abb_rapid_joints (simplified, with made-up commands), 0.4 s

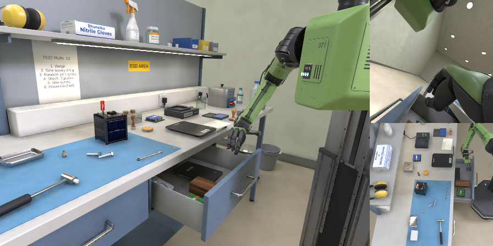R joints -61 62 98 62 26, 195 -274 190, 41 62 -67, 37 56 74, 12, tips 15 33 123, 21 59 124, 4 61 125, -12 63 121. Torso joints 759. Camera 559 544 532, -17 -95 -26, -99 17 4
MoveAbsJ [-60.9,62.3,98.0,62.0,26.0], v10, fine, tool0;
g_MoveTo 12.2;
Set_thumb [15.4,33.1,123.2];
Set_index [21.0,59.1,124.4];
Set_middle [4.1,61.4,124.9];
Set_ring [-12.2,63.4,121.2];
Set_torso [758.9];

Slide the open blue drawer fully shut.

MoveAbsJ [-63.3,48.5,88.7,81.4,15.1], v200, fine, tool0;
g_MoveTo 13.6;
Set_thumb [15.0,31.4,124.0];
Set_index [21.4,61.7,125.1];
Set_middle [4.1,61.8,124.9];
Set_ring [-12.2,63.4,121.1];
